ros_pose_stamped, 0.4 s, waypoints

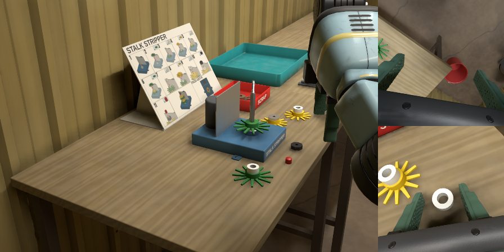R 291 -650 20, 61 -46 -64, -60 -80 1, 56. L 428 57 287, 0 0 -100, 0 100 0, 110. Base. Camera 586 820 629, 11 -90 -42, -99 -12 -2
right_pose: {position: {x: 0.2912, y: -0.6499, z: 0.0199}, orientation: {x: 0.862, y: -0.282, z: 0.399, w: 0.137}}
right_gripper: {position: 0.0557}
left_pose: {position: {x: 0.4284, y: 0.0567, z: 0.2869}, orientation: {x: 0.000, y: 1.000, z: 0.000, w: 0.000}}
left_gripper: {position: 0.1100}
base: {forward: 0.0000, left: 0.0000, turn_left: 0.000}

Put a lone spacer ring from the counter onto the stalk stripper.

right_pose: {position: {x: 0.2909, y: -0.6501, z: 0.0197}, orientation: {x: 0.862, y: -0.282, z: 0.399, w: 0.137}}
right_gripper: {position: 0.0148}
left_pose: {position: {x: 0.4284, y: 0.0567, z: 0.2867}, orientation: {x: 0.000, y: 1.000, z: 0.000, w: 0.000}}
base: {forward: 0.0006, left: 0.0004, turn_left: 0.001}
